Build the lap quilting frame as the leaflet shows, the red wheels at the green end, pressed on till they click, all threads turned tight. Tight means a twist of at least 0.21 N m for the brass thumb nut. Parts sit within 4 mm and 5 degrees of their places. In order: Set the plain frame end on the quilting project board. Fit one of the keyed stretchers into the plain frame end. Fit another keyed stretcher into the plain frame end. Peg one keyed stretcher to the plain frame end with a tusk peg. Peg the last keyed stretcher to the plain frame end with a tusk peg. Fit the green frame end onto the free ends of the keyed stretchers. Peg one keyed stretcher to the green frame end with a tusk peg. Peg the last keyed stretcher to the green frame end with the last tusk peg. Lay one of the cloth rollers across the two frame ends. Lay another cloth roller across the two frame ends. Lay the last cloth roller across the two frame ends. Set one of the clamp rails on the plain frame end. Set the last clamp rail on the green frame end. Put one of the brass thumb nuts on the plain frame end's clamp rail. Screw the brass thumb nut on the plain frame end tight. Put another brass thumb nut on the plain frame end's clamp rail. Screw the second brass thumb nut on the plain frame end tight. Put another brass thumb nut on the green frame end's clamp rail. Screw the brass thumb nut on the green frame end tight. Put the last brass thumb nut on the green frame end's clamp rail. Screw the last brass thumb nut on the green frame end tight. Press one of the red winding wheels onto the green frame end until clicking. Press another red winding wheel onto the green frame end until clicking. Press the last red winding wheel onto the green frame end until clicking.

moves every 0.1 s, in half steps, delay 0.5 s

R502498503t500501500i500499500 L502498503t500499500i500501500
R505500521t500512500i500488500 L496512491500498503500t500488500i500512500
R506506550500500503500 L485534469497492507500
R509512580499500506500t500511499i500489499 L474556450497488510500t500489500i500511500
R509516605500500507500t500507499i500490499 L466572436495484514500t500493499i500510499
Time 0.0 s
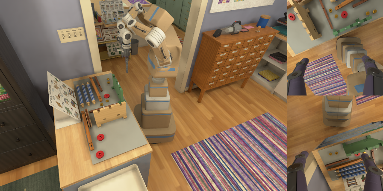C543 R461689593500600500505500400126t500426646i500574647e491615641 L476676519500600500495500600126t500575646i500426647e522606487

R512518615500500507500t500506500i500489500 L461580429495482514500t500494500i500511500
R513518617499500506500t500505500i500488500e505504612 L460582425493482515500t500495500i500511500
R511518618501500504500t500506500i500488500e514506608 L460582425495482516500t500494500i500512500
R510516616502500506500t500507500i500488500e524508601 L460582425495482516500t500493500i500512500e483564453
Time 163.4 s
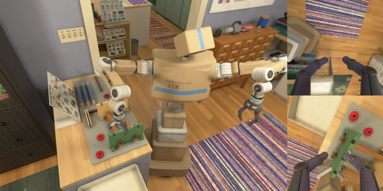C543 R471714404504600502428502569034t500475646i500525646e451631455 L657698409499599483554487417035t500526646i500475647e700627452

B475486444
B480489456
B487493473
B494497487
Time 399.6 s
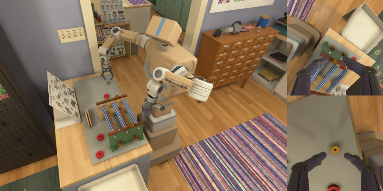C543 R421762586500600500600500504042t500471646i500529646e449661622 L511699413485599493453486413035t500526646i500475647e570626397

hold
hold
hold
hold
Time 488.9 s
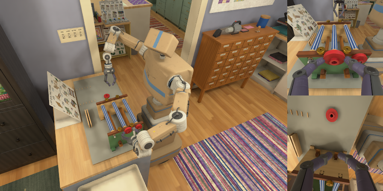C543 R440731525510594468587508549012t500485646i500514646e446651602 L485726407463546581591498542045t500529645i500467646e552676390

R518514450496502498500
R511506475497502500500
R507502493
hold
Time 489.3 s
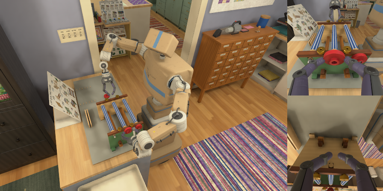C543 R442737502520588457590501544012t500485646i500514646e441660587 L485726407463546581591498542045t500529645i500467646e552676390

hold
hold
hold
R500496503
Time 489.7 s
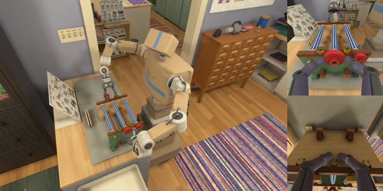C543 R445740493521587455591500542012t500485646i500514646e441665579 L485726407463546581591498542045t500529645i500467646e552676390

R497494502 L503496508
hold
hold
hold
L501498504
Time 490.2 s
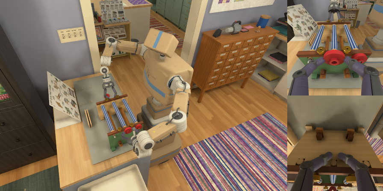C543 R445740493521586454591500542012t500485646i500514646e441665579 L485726407463546581591498542045t500529645i500467646e552676390

R503498500 L501504504
R503498498 L502508506
R505498496 L502508506
R505498496 L502508506
R503498498 L500508507
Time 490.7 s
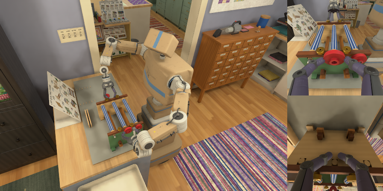C543 R444739493521586454591500542012t500485646i500514646e441665579 L485726407463546581591498542045t500529645i500467646e552676390

R503498498 L499508506
L501508504
L502508506
R502496503 L502508506
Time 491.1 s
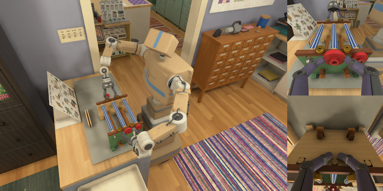C543 R445740492521586454591500542012t500485646i500514646e441665578 L485729407463546581591498542045t500529645i500467646e552677390

L502510506
L502510506
L501508504
L501506504
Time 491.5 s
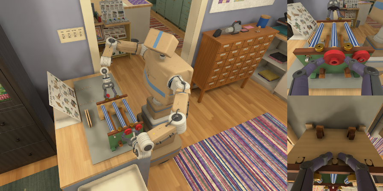C543 R445740491521586454591500542012t500485646i500514646e441665577 L484731408463546581591498542045t500529645i500467646e552678390

L502508506
L502508506
L502508506
L500508507
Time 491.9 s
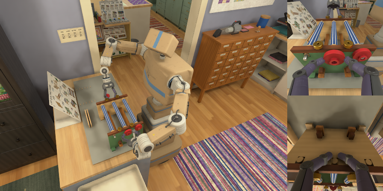C543 R445740491521586454591500542012t500485646i500514646e441665577 L484733408463546581591498542045t500529645i500467646e552680390

L500508507
L499506508
L498502511
L498498514
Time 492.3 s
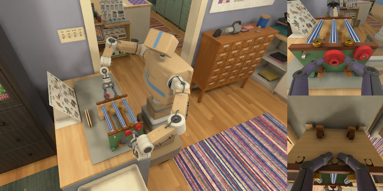C543 R445740491521586454591500542012t500485646i500514646e441665577 L484736408463546581591498542045t500529645i500467646e552681390

L498496514
L498496514
L498496514
L498498514
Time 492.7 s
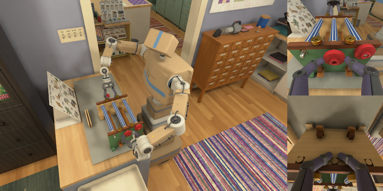C543 R445740491521586454591500542012t500485646i500514646e441665577 L484738409463546581591498542045t500529645i500467646e551683390

L498498514
L498496514
hold
hold
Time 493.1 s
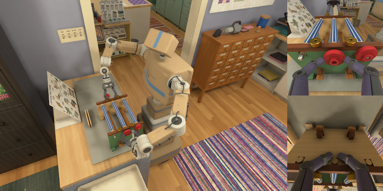C543 R445740491521586454591500542012t500485646i500514646e441665577 L483738411463546581591498542045t500529645i500467646e552684390

hold
R503498498 L500496510t500471489i500544481
R505498494 L498496514t500470489i500545480
R507498493 L496496518
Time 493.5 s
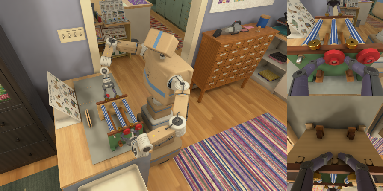C543 R445740491521586454591500542012t500485646i500514646e441665577 L482738413463546581591498542045t500529645i500467646e553685389

R509496489 L495496521
R512496486 L493496525t500469488i500544482
R513496483 L492496526
R514496482t500498501 L491498529
R515496479
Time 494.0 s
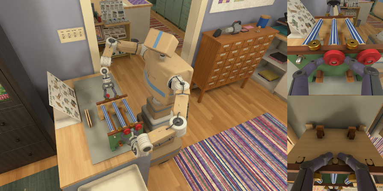C543 R445740491521587455591500542011t500486646i500514646e441665576 L482738413463546580590498543045t500529645i500467645e554685389

Ri500499501 L490498527
hold
R512496486t500497501 L492496520
R509496491e501500494 L497496512
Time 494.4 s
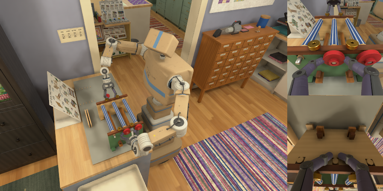C543 R445740491520588456591500541011t500487645i500514646e441664576 L482738414463547580590498543045t500528645i500466645e554686389

R504498499 L499498506
R502496503t500498501 L503498500
R500496507 L505498496
R499498508 L506496495
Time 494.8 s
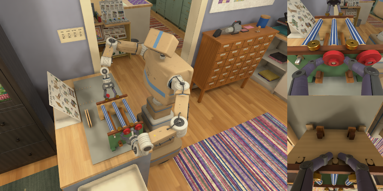C543 R445740491520588456591500541011t500486646i500514646e442664575 L482738414463547580590498543045t500528644i500466645e554686389

Rt500501500i500501500
R501498504
hold
hold
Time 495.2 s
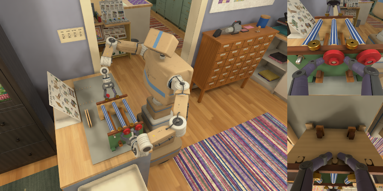C543 R445739491521587455591500542012t500485646i500513647e441664576 L482738413463546581591498542045t500528645i500467646e553685389

Lt500484496i500525494
Lt500501500i500501500
Lt500502500i500498500
Lt500504500i500496500
L502498503t500510500i500492500
Lt500510500
Li500497500
Lt500503500
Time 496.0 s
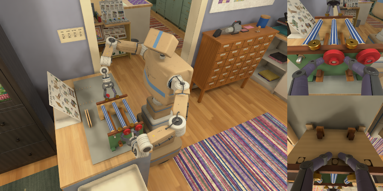C543 R445739492521586454591500542013t500485646i500514647e441664577 L482738412463546581591498542047t500529645i500466646e553685389

R498488511 L506492495
R492468526 L515484479t500501501
R488456548502500503500 L518478467
R490454571506502505500 L519474462
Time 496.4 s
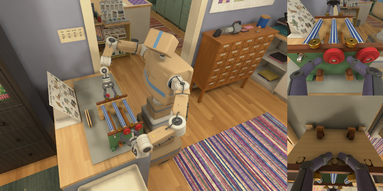C543 R445739491521586454591500542013t500485646i500514647e441664577 L482738412463546581591498542065t500539645i500458646e553685389

R493460596511502509500 L520460466
R496466614517504513500 L518438474
R499472622519504516500e523458570 L513422491497502500500
R502474625522504516500e529460570 L506418505
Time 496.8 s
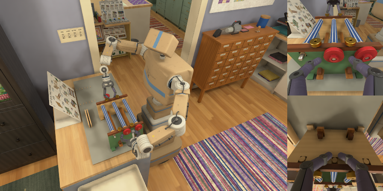C543 R443736495521587454591500542013t500485646i500514647e441661582 L484736409463546581591498542066t500541646i500459646e551681390

R502474625522502516500e532466568 L503430515497502500500
R499476624522504516500e534474567 L504452519497502500500e516474501
R499474624522504516500e536478567 L503470518e516486498
R500474626522504516500e540484565 Le504496499
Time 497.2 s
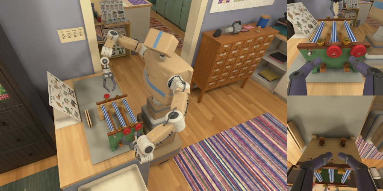C543 R441728515512591462592504540013t500485646i500514647e445653599 L488727401463546581591499542066t500542646i500459646e549671391

R500474623521504515500e547480562
R500476616521504515500e547484555
R500478602519502513500e537492545
R501484576514502509500e527496530
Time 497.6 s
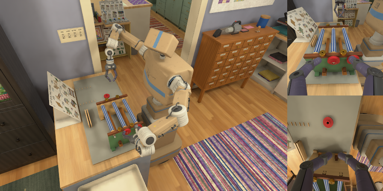C543 R441724538501596473592510538013t500485646i500514647e450648611 L488715403464548580591499541066t500542646i500459646e552665391

R501490546509502506500e518494514
R501494522
hold
R501498502
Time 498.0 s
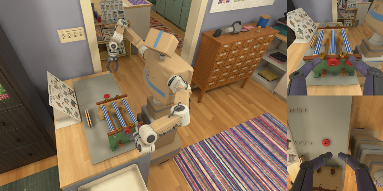C543 R440719566488598487591516537013t500485646i500514647e462645628 L488714404465548580591499541066t500542646i500459646e553665391

hold
hold
hold
L501496502
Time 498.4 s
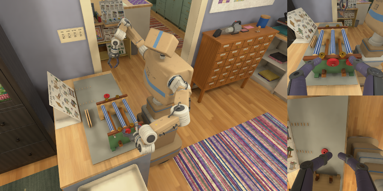C543 R440717575484598492591518537013t500485646i500514647e465645631 L488714404465548580591499541066t500542646i500459646e553665391

hold
hold
hold
B500499497
B498496486
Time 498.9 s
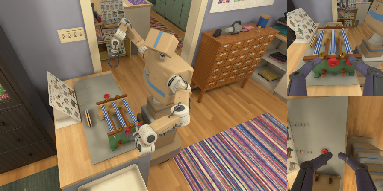C543 R440717575484599493591517537013t500485646i500514647e465645631 L488714404464548580591499541066t500542646i500459646e553665391

B495492469
R502498506500500500500 B493488454
B491485441
B490483433
B489482428
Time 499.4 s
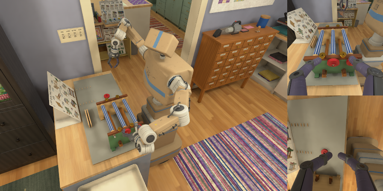C543 R440717576484599493592517536013t500485646i500514647e466645633 L486714405466548581592499540066t500542646i500459646e551665392

B489482429
B490482432
B491484440
L503498500 B493488452
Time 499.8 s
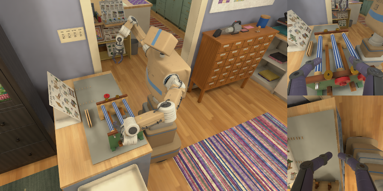C543 R449717597484599496596517523013t500485646i500514647e479645646 L471713421477548585596499527066t500542646i500459646e537665397

B495491466
B497495482
B499498489
B502497482
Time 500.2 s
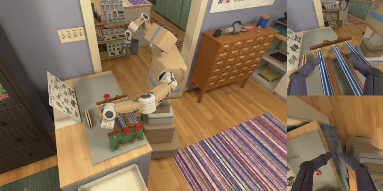C543 R468717626483599499599517501013t500485646i500514647e512645669 L451713450496548587600499505066t500542646i500459646e507665414

R502498499 B504493467
B505489452
B505487440
B506485433
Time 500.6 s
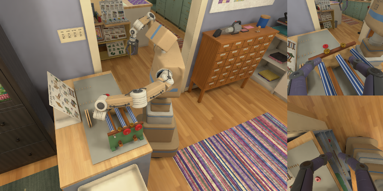C543 R475717634483599500598517495013t500485646i500514647e521645674 L446713459502548587600499498066t500542646i500459646e500665419

B506484427
B506485428
B506486434
B506487442
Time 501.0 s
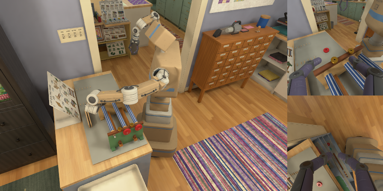C543 R486717648483599503597517482013t500485646i500514647e537645681 L434714478514548587599499485066t500542646i500459646e482665432

B504490456
B503494471
B501498487
hold
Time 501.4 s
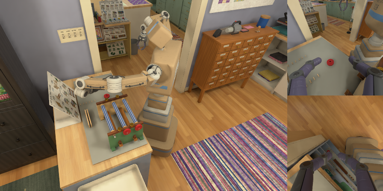C543 R506717665484599506591517462013t500485646i500514647e563645688 L420714510531548582594499465066t500542646i500459646e458665455

hold
hold
hold
hold
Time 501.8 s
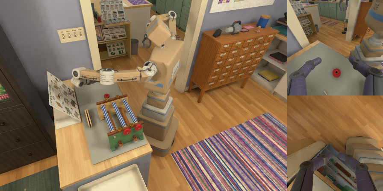C543 R516717672484599507587517454013t500485646i500514647e575645689 L417713525539548578590499456066t500542646i500459646e448665467

hold
hold
L504532502
L506570505
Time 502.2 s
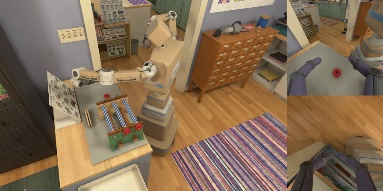C543 R516717672485599508587517454013t500485646i500514647e575645689 L416714525539548579590499456066t500542646i500459646e449665467

L509602506498502501500
L509616506
L509624506
L509626506500500503500
L507618507
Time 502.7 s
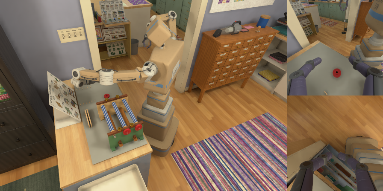C543 R516717672485599507587517454013t500485646i500514647e575645689 L417718525539548579590499456066t500542646i500459646e448670466

L507610507
L506586505498500501500
L505562504
L504530502
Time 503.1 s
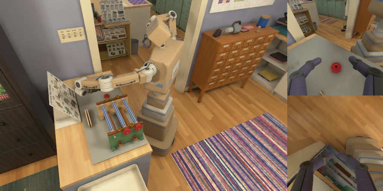C543 R516717672485599507587517454013t500485646i500514647e575645689 L418743526540549578589499455066t500542646i500459646e446685469

hold
hold
hold
hold
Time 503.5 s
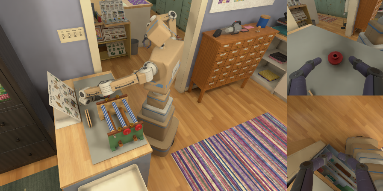C543 R516717672485599507587517454013t500485646i500514647e575645689 L419765528540549577589500454066t500542646i500459646e444697476

hold
hold
L501496502
hold
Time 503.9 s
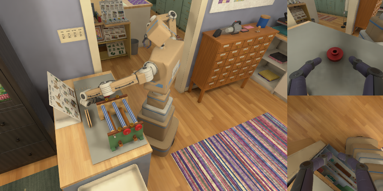C543 R516717672485599507587517454013t500485646i500514647e575645689 L419768528540550577589500455066t500542646i500459646e445698476

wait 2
L510504510
L516512523
L520516530
L518516532
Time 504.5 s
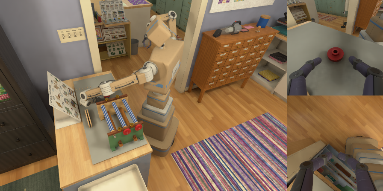C543 R516717672485599507587517454013t500485646i500514647e575645689 L419768528540550577589500455066t500542646i500459646e444698477

L517514527
L515512521
L508504511
hold
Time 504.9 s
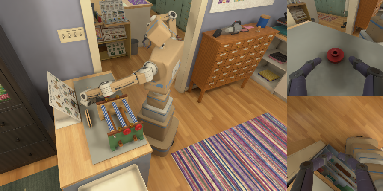C543 R516717672485599507587517454013t500485646i500514647e575645689 L421770531540550577589500454066t500542646i500459646e445700476

hold
hold
hold
hold
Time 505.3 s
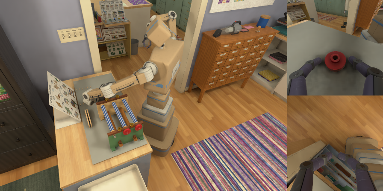C543 R516717672485599507587517454013t500485646i500514647e575645689 L424773536540550577589500454066t500542646i500459646e446702476

L504498499
hold
L504498499
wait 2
Lt500495500i500505501
hold
Li500505500
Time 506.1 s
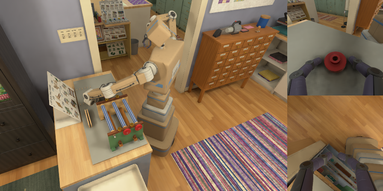C543 R516717672485599507587517454013t500485646i500514647e575645689 L424773537540550577589500455066t500541646i500459646e446702476

Lt500495500i500505500
Lt500495500i500505500
Lt500495500i500505500
Lt500494500i500505500
Lt500494500i500505500
Lt500494500i500505500
Lt500498499i500502499
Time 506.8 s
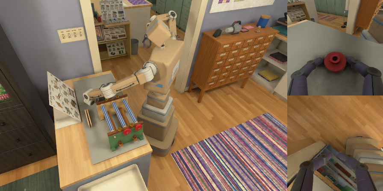C543 R516717672485599507587517454013t500485646i500514647e575645689 L424773537540550577589500455057t500536646i500462647e446702476

Lt500488496i500517496
Lt500478493i500532490
Lt500471489i500542484
Lt500473490
L503484500t500473490i500542484
L503460500
L502430503502506506500
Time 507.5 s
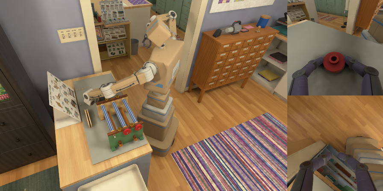C543 R516717672485599507587517454013t500485646i500514647e575645689 L424773537540550577589500455046t500529646i500466646e446702476

L501408509505512516500e500444466
L499390516508520529500
L498378521511526536500
L499372526513530542500
L497372527514532544500
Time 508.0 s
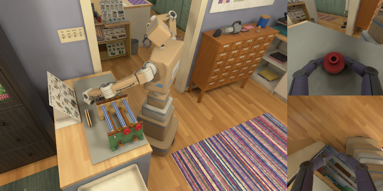C543 R516717672485599507587517454013t500485646i500514647e575645689 L424770537539550577589500455046t500528646i500466646e446700474

L499372526514532544500
L500372527514532544500
L500376527514534547500
L498390528514538549500
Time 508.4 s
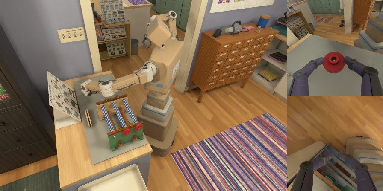C543 R516717672485599507587517454013t500485646i500514647e575645689 L423745540540554574579522442045t500528646i500466646e447684466

L498412531515542551500
L496446532515542551500e503442538
L496470532514544549500
L498486528512542548500
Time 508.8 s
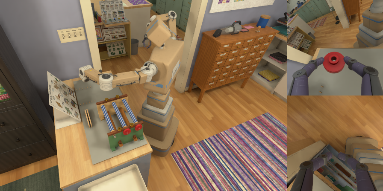C543 R516717672485599508587517454013t500485646i500514647e575645689 L422722545538559571556547432045t500528646i500466646e447673467

L498494524512536541500
L499498516510528530500
L500498510506516518500
hold
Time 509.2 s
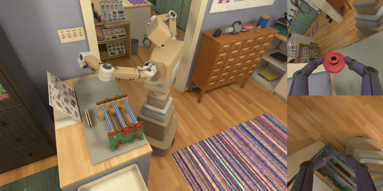C543 R516717672485599507587517454013t500485646i500514647e575645689 L420704552534566567507569428045t500528646i500466646e447657476

hold
hold
L503498498500500500500
hold
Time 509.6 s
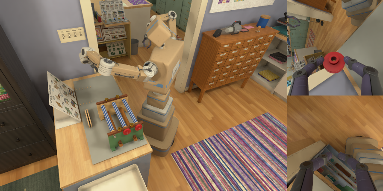C543 R516717672485599507587517454013t500485646i500514647e575645689 L420703556533570563474571435045t500528646i500466646e447654479

B497504508
B491510523
B485518539
L503496490 B479524553
B474529564
